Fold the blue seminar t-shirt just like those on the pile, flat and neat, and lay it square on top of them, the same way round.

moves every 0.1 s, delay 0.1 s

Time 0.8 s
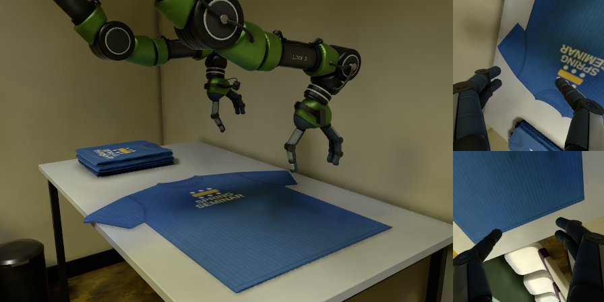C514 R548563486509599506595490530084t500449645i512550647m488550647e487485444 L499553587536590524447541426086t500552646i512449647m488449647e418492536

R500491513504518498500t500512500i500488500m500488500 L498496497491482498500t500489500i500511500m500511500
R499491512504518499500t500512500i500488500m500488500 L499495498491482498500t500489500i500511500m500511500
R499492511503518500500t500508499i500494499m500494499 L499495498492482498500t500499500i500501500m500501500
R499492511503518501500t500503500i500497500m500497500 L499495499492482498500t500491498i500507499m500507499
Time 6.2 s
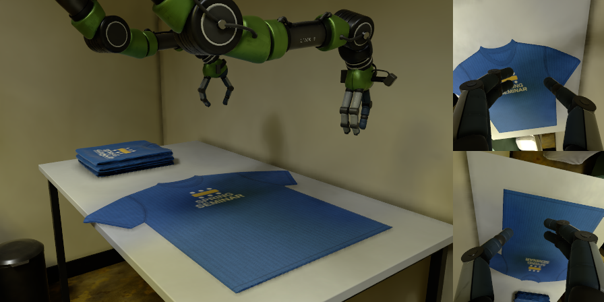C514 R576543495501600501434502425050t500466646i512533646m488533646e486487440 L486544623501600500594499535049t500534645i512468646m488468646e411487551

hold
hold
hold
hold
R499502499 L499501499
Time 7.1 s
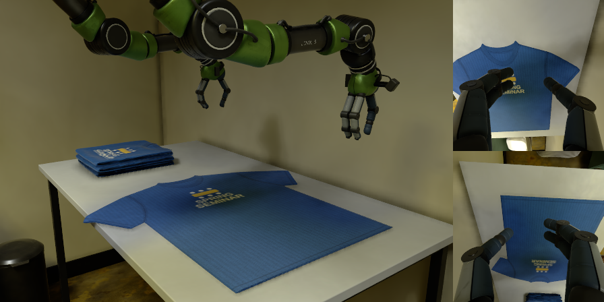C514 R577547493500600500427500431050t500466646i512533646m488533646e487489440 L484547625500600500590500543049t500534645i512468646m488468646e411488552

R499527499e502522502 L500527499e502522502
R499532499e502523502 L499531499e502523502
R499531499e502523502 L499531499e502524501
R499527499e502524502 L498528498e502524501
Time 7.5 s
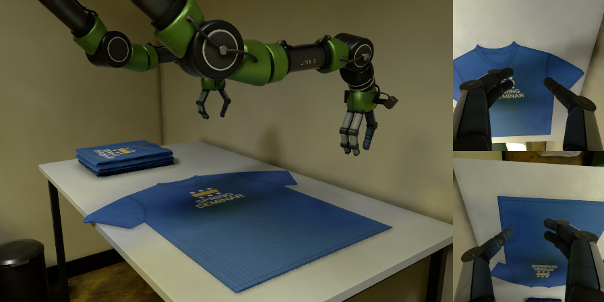C514 R577557493500600500427500431050t500466646i512533646m488533646e487498440 L484557625500600500590500543049t500534645i512468646m488468646e411497552

R499524499e502524502 L499525499e502524501
R499526499e502524502 L499526499e502524501
R499527498e502524502 L499526499e502524502
R499527499e502524502 L499527499e502524501
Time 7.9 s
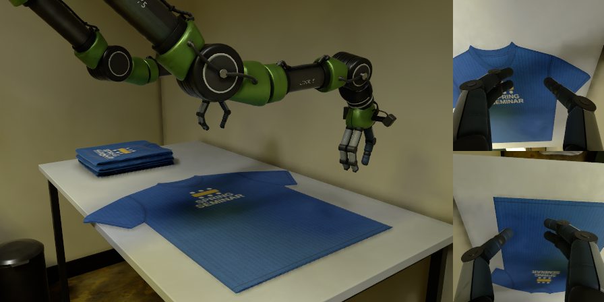C514 R577567493500600500427500431050t500466646i512533646m488533646e487507440 L484567625500600500590500543049t500534645i512468646m488468646e411507552

R499526499e502524502 L499526499e502524501
R499526499e502524502 L499526499e502524501
R499526499e502524502 L499526499e502524501
R499526499e502524502 L499525499e502524501
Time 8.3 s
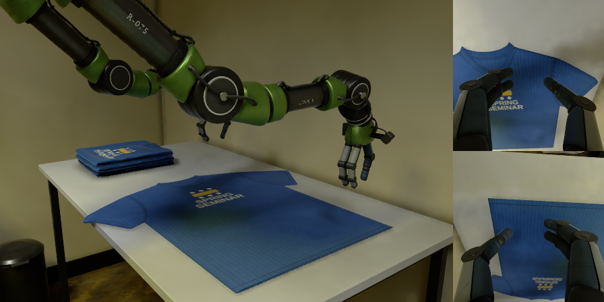C514 R577577493500600500427500431050t500466646i512533646m488533646e487517440 L484577625500600500590500543049t500534645i512468646m488468646e411517552

R499525499e502524502 L499525498e502524501
R499525499e502524502 L499524499e502524501
R499525499e502524502 L499526499e502524501
R499526499e502524502 L499526499e502524501
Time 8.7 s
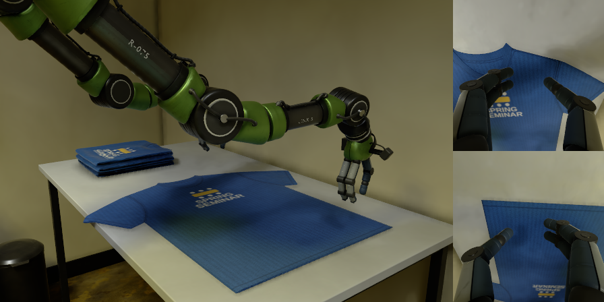C514 R577586493500600500427500431050t500466646i512533646m488533646e487527440 L484587625500600500590500543049t500534645i512468646m488468646e411526552

R499525499e502524502 L499526499e502524501
R499525499e502524502 L499525499e502524501
R499526499e502524502 L499526499e502524501
R499526499e502524502 L499525499e502524501
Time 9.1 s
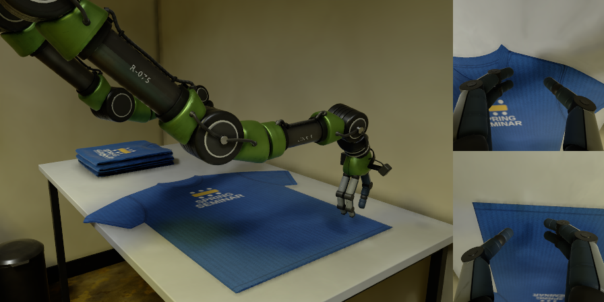C514 R577596493500600500427500431050t500466646i512533646m488533646e487536440 L484596625500600500590500543049t500534645i512468646m488468646e411536552

R499522499e502524501 L499522499e502524501
R499517499e501522501 L499516499e502522501
R499511499e501515501 L499511499e502515501
hold
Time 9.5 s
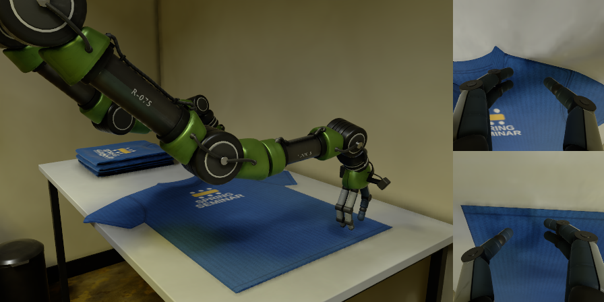C514 R577604493500600500427500431050t500466646i512533646m488533646e487546440 L484604625500600500590500543049t500534645i512468646m488468646e411545552

hold
R499500499
hold
hold
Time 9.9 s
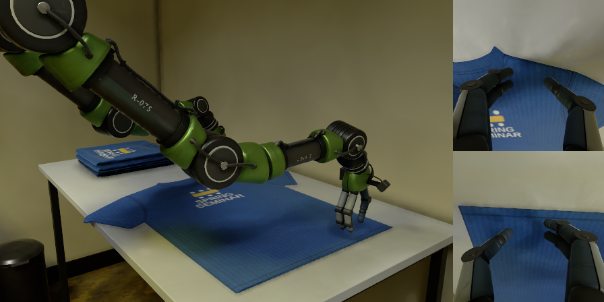C514 R577605493500600500427500431050t500466646i512533646m488533646e487548440 L484605625500600500590500543049t500534645i512468646m488468646e411548552

hold
R500504500 L501504499
R502509501500501500500 L503509499501499500500
R503512501 L503511500
R503511501 L503510500500499500500
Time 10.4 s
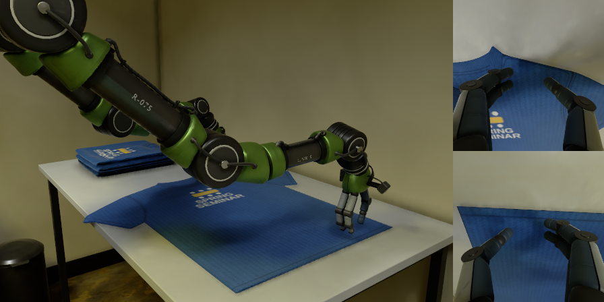C514 R577606494500600500427500432050t500466646i512533646m488533646e487547440 L485606625500600500590500543049t500534645i512468646m488468646e411547552

R502508501499501499500 L502508500500499500500
R502506501 L502506499
L501504499
R500502499
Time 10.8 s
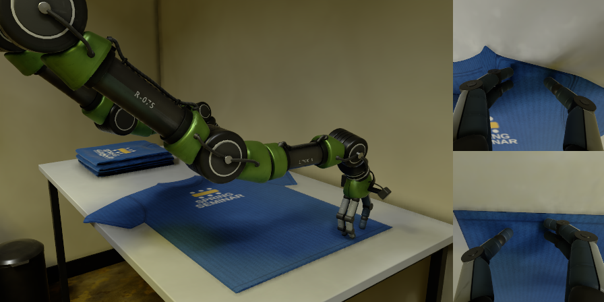C514 R578610494500600499426500432050t500466646i512533646m488533646e489545441 L486610625500600500590500544049t500534645i512468646m488468646e412546553

L500500499
hold
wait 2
R499501499 L499501499
R499502499 L499502499
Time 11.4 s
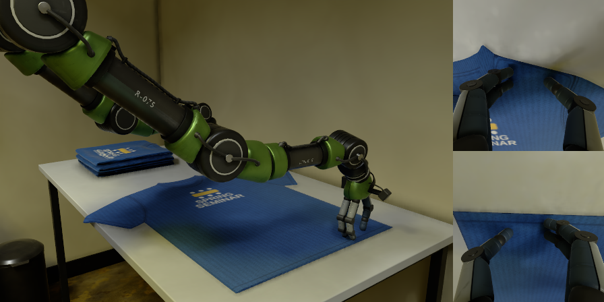C514 R579610494501600499426500433050t500466646i512533646m488533646e489545442 L486611626500600500590500544049t500534645i512468646m488468646e413545553

R499502499
hold
hold
R499501499 L499501499
R499502499 L499502499m500499500
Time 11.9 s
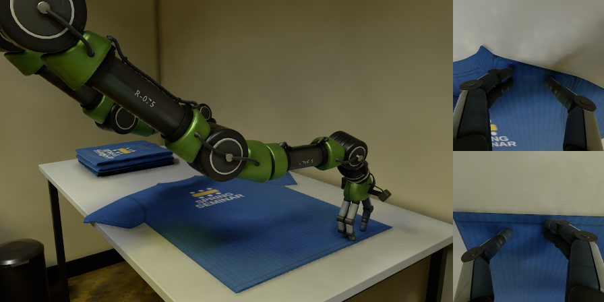C514 R579611494501600499426500433050t500466646i512533646m488533646e489545442 L486611626500600500590500544050t500534645i512467646m488467646e413545553

hold
hold
R499502499500500501500t500504500i500496501m500496501 Lt500496500i500504500m500503500
Rt500505500 L499501499500500501500t500495500i500505500m500504500
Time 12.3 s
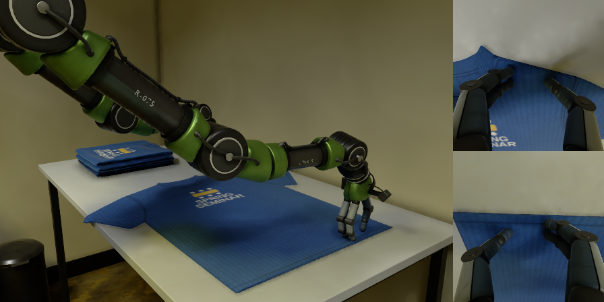C514 R579611494501600499426500433050t500466646i512533646m488533646e489545442 L486611626500600500590500544049t500534645i512468646m488468646e413545553

Rt500505500i500495500m500495500
Rt500505500i500494500m500494500 Lt500495500i500505500m500504500
Rt500505500i500494500m500494500 Lt500495500i500505500m500504500
Rt500505500i500495500m500495500 Lt500495500m500504500
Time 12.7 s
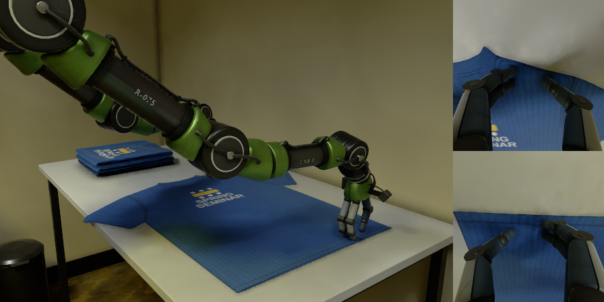C514 R579611494500600499426499433040t500471646i512528647m488528647e490544442 L486611626499600500590501544040t500528645i512472646m488471646e414544554

Rt500505500i500495500m500495500 Lt500495500i500505500m500504500
Rt500505500i500495500m500494500 Lt500495500i500505500m500504500
Rt500505500i500495500 Lt500495500m500504500
Rt500505500i500495500m500494500 Lt500495500i500505500m500504500
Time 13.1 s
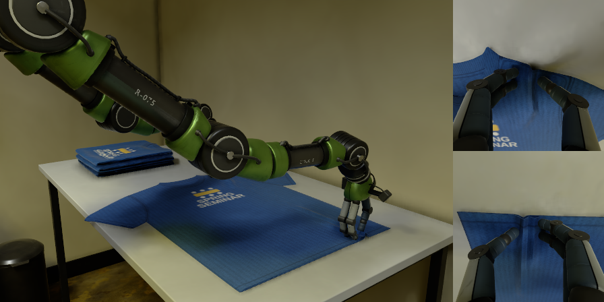C514 R579611494500600500426500433029t500476646i512523647m488523647e490544442 L486611626499600500590501544030t500523645i512477646m488475646e414544554

Rt500505500i500495500m500494500 Lt500495500i500505500m500504500
Rt500505500i500495500m500494500 Lt500495500
Rt500505500i500495500m500494500 Lt500495500i500505500m500504501
Rt500505500i500495500m500494500 Lt500495500i500505500
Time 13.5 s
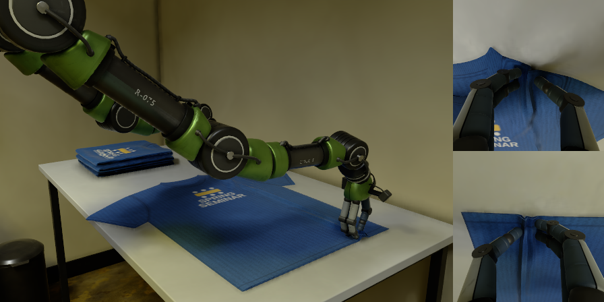C514 R579611494500600500426500433019t500482646i512518647m488517647e490544442 L486611626499600500590501544021t500517645i512481646m488479646e414544554

Rt500505500i500495500m500494500 Lt500495500i500505500m500504500
Rt500505500i500495500m500494500 Lt500495500i500505500m500505500
Rt500505500i500495500m500494500 Lt500495500i500505500m500505500
Rt500506500i500495500m500494500 Lt500495500i500505500m500505500
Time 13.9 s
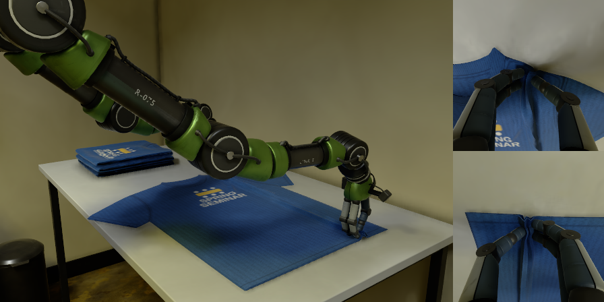C514 R579611494500600500426500433008t500487646i512512647m488512647e490544442 L486611626499600500590501544011t500512646i512485647m488483647e414544554

Rt500506500i500495500m500494500 Lt500494500i500505500m500505500
Rt500501499i500494499m500493499 Lt500494500i500506500m500505500
Rt500501499i500494499m500497499 Lt500494500i500506500m500505500
Ri500493500 Lt500495499i500506499m500505500
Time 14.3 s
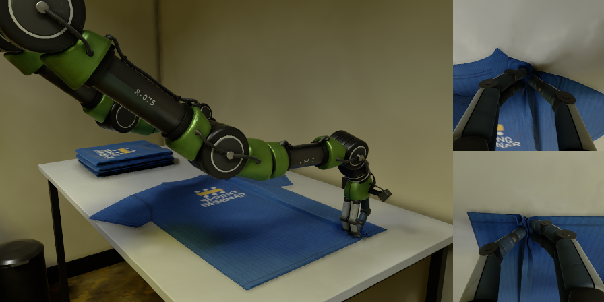C514 R579611494500600500426500433004t500488646i512509647m488508648e490544442 L486611626499600500590501544003t500508647i512489647m488487647e414544554

Ri500494499 Lt500498499i500507499m500506500
Ri500498499m500497499 Li500503499m500507499
Rt500513494i500490495m500489495 Lt500491496i500506497m500506497
Rt500523488i500483491m500482491 Lt500480490i500514493m500513494
Rt500529482i500477487m500476487 Lt500471483i500522489m500520490
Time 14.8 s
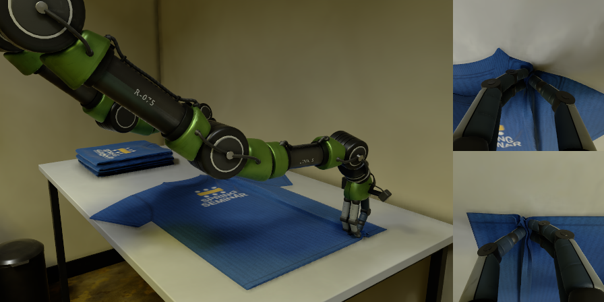C514 R579611494500600500426500433002t500488646i512507647m488508647e490544442 L486611625499600500590501544001t500508647i512491648m488489647e414544554

R499502499t500528483m500477488 Lt500469480i500524487m500523488
Rt500527484i500478488
hold
L499502499
hold
R499496499 L499496499
R499487499 L499487499
R499478499 L499478499t500471481
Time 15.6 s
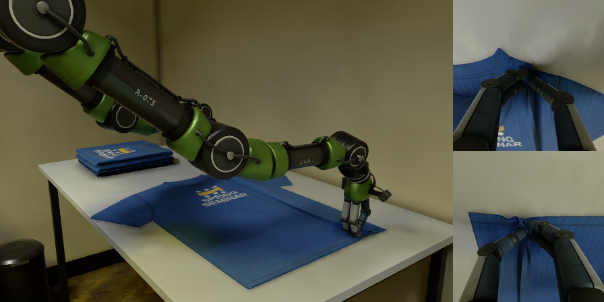C514 R579611494500600499426499433000t500490645i512505646m488507646e490544442 L486611626499600500590501544000t500506646i512491647m488490646e414544554

R499472499500500500500 L499473499
R499472499 L498472498
R499472499 L498472499
R499473499 L499472499
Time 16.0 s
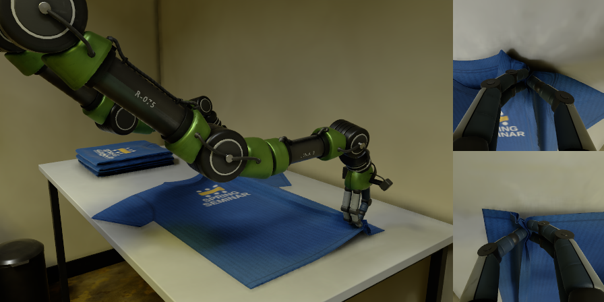C514 R579603494500600499426499433000t500490645i512505646m488507646e489545442 L486603625499600500590501544000t500505645i512492647m488490646e413546553

R499473499 L500472500
R499478499 L500478499
L499487499
hold
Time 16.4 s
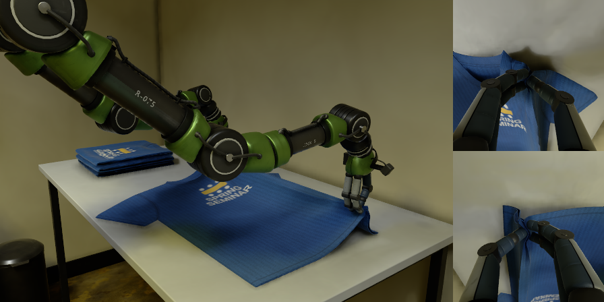C514 R579594494500600499426499433000t500490645i512505646m488507646e489545442 L486594626499600500590501544000t500505645i512492647m488490646e413545553

hold
hold
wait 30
R499498499 L499498499
R499495499e503492502 L499495499e502493502
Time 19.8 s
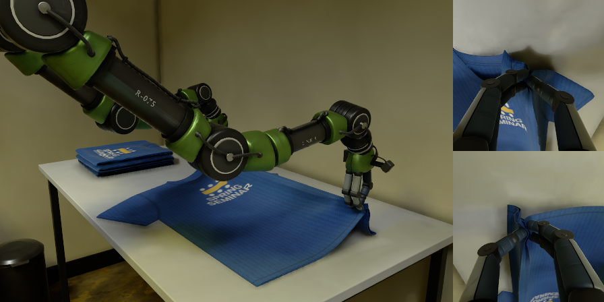C514 R579593494499600499426499433000t500490645i512505646m488507646e489545442 L486593625499600500590501544000t500505645i512492647m488490646e413545553

R499490499e503487502 L499490499e502488502
R499484499e503481502 L499484499e502481502
R499479499e503476501 L499479499e502477502
R499474499e503473501 L499474499e502473502
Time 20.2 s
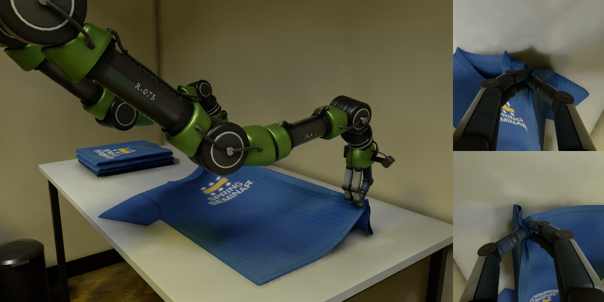C514 R579589495499600499426499433000t500490645i512505646m488507646e490542442 L486589626499600500590501544000t500505645i512492647m488490646e413542553

R499469499e503471502 L499469499e502471502
R499468499e503470502 L499468499e502470503
R499469499e503470502 L499468499e502470502
R499472498e503470501 L499471499e502470502
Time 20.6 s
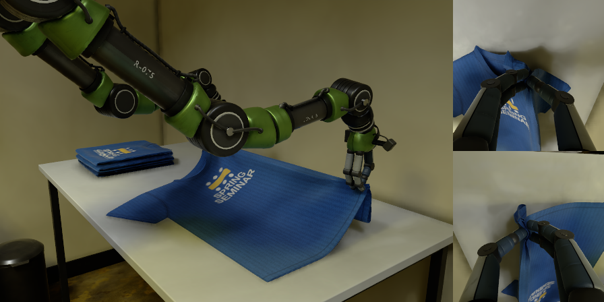C514 R579579495499600499426499433000t500490645i512505646m488507646e490533442 L486579625499600500590501544000t500505645i512492647m488490646e413533553

R499471498e503470501 L499471499e502470502
R499471498e503470501 L499472499e502470502
R499472499e503470502 L499471499e502470502
R499474499e503470502 L499473499e502471502
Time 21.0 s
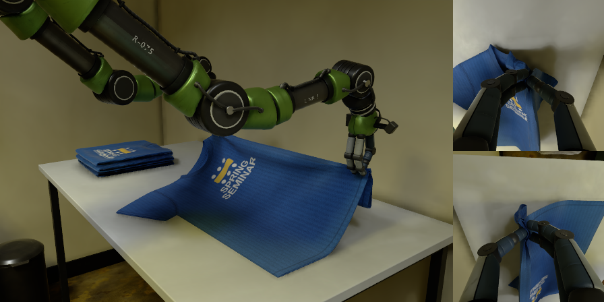C514 R579569494499600499426499433000t500490645i512505646m488507646e490523442 L486569625499600500590501544000t500505645i512492647m488490646e413524553

R499474499e503470502 L499473499e502471502
R499473499e503470502 L499473499e502471502
R499472499e503470502 L499472499e502470502
R499472499e503470502 L499472499e502470502
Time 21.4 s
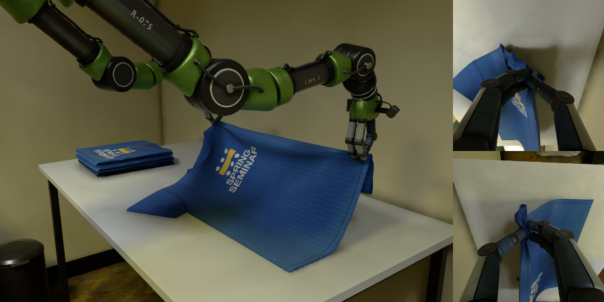C514 R579560494499600499426499433000t500490645i512505646m488507646e490514442 L486560626499600500590501544000t500505645i512492647m488490646e413514553

R499472499e503470502 L499472499e502470502
R499473499e503470502 L499473499e502470502
R499473499e503470502 L499473499e502470502
R499473498e503470502 L499473499e502470502
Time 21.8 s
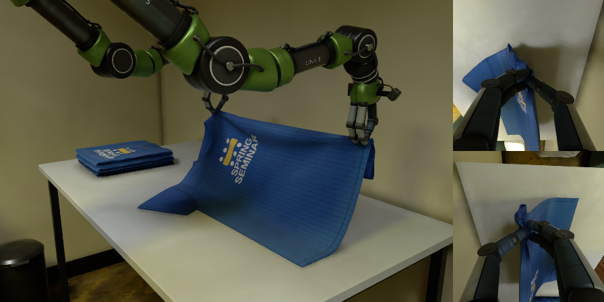C514 R579550495499600499426499433000t500490645i512505646m488507646e490504442 L486550626499600500590501544000t500505645i512492647m488490646e413505553

R499472498e503470501 L499472499e502470502
R499472498e503470501 L499472499e502470502
R499472499e503470502 L499472498e502470502
R499474499e503470502 L499474498e502471502
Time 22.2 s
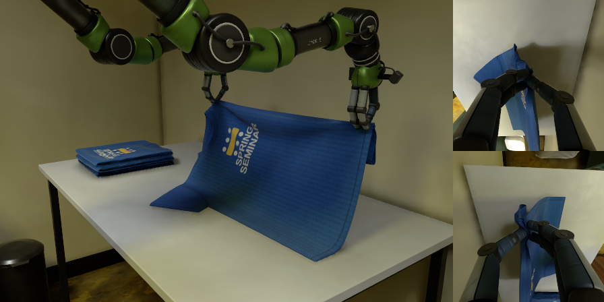C514 R579541494499600499426499433000t500490645i512505646m488507646e490495442 L486541626499600500590501544000t500505645i512492647m488490646e413495553

R499478499e502471502 L499478499e502471502
R498484499e502476502 L499484499e502476502
R498490499e502484502 L498489499e502484502
hold
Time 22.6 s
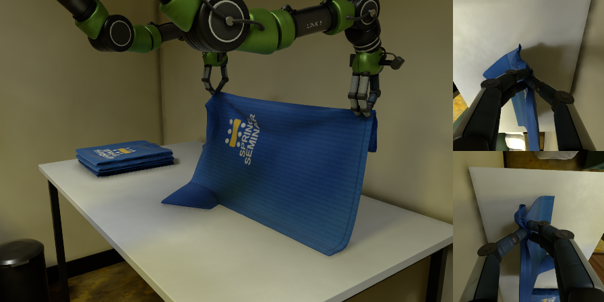C514 R579534494499600499426499433000t500490645i512505646m488507646e489486442 L486534626499600500590501544000t500505645i512492647m488490646e413486553

L499497499
hold
hold
hold
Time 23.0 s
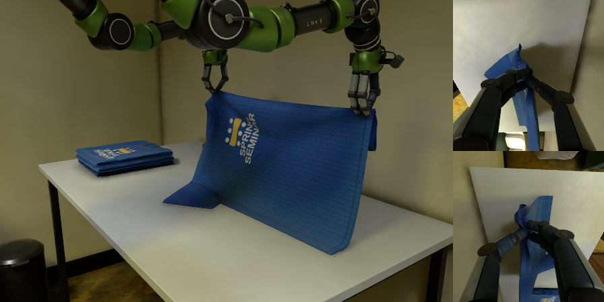C514 R579533495499600499426499433000t500490645i512505646m488507646e489485442 L486533626499600500590501544000t500505645i512492647m488490646e413485553

R499498498
hold
hold
hold
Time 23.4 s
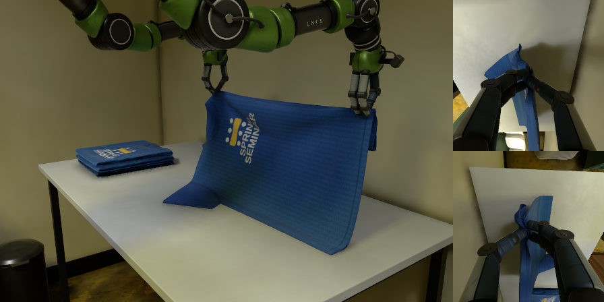C514 R579533494499600499426499433000t500490645i512505646m488507646e489485442 L486533626499600500590501544000t500505645i512492647m488490646e413485553

R504488500502500497500 L504488501502500496500
R509478502505500493500 L509478502504500492500
R513470503507500491500 L512470503505500490500
R513469503507500491500 L513469503506500491500
R513469503506500491500 L513468504506500491500
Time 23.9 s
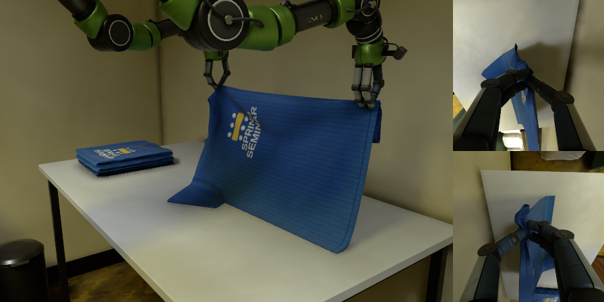C514 R582527495506600504426507433000t500490645i512505646m488507646e489485441 L489528627506600503589493544000t500505645i512492647m488490646e412486552

R514470504506500491500 L514469504506500491500
R514471504506500491500 L514470505506500491500
R514471504506500491500 L514471504506500491500i500523488
R514471504506500491500 L514471504506500492500
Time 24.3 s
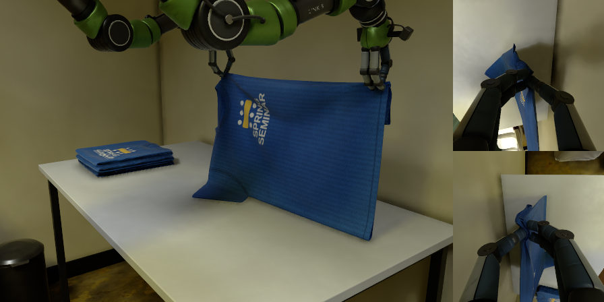C514 R587517497517598511428520434000t500490645i512505646m488507646e490485440 L495517628517598511588480543000t500505645i512492647m488490646e413486552

R514471504506500492500 L514471504506500492500
R515471504506500492500 L514471504506500492500
R515472503506500492500 L514472504506500491500
R515472504506500491500 L514473504505500491500t500472482
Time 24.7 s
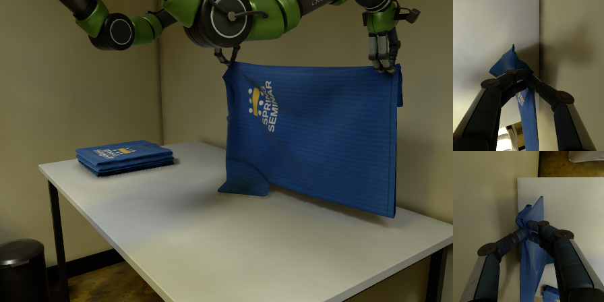C514 R593507499526595518430531436000t500490645i512505646m488506646e491484440 L501507630527595517585468541000t500505645i512492647m488490646e414485552

R514473504505500491500 L514473504505500491500m500521490
R514473504505500492500 L514473504505500492500
R514474504506500492500 L514473505506500492500
R515474504506500492500 L515473505506499492500
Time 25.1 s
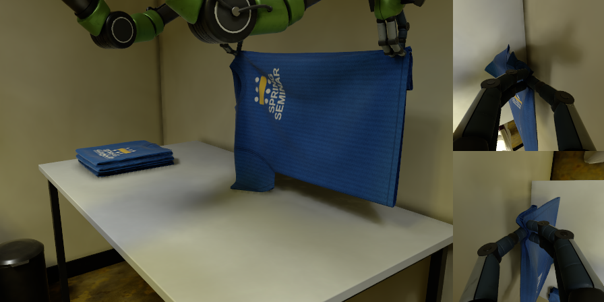C514 R599498501536590523434543438000t500489645i512505646m488506646e493482440 L506498632536590523581457539000t500505645i512492647m488490646e415484553

R515475504506500492500 L515474504506500492500
R515475504505500492500 L515475504505500492500
R515475504505500492500 L515475504505500492500
R515475504505500492500 L515475505505500492500
